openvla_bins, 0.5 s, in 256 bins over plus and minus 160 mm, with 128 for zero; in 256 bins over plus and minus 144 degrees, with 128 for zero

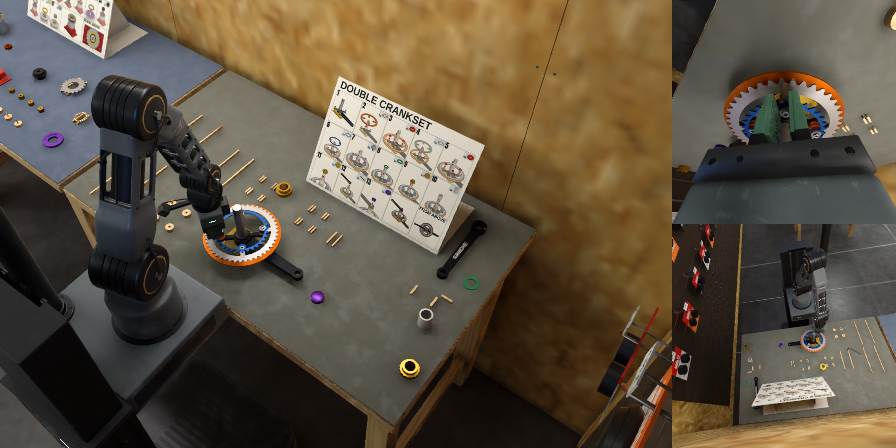R -299 14 1531, 0 63 78, -34 -73 59, 15. Base. Camera 1273, 0 -63 -78

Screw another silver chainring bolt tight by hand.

132 132 125 128 110 105 39 128 128 128
